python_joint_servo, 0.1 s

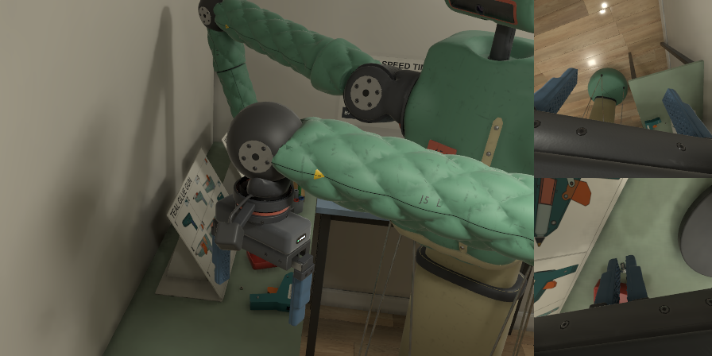R joints 15 104 -116 124 -51 -29 54, 11 -639 860, 21 -1 -98, -95 23 -21, 10. L joints 102 24 -86 91 101 -98 68, 797 -25 1415, 0 0 -100, 0 -100 0, 110. Torso joints 897. Base. Camera 1273 329 1888, -71 -53 -46, -62 79 5
right.servo_j([0.266, 1.824, -2.021, 2.163, -0.895, -0.508, 0.944])
right.gripper.move(0.010)
left.servo_j([1.775, 0.412, -1.509, 1.580, 1.757, -1.707, 1.187])
left.gripper.move(0.110)
torso.move(0.897)
base.move(0.000, 0.000, 0.000)

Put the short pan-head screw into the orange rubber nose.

right.servo_j([0.217, 1.770, -2.045, 2.200, -0.890, -0.848, 0.666])
right.gripper.move(0.000)
left.servo_j([1.775, 0.410, -1.510, 1.579, 1.757, -1.707, 1.188])
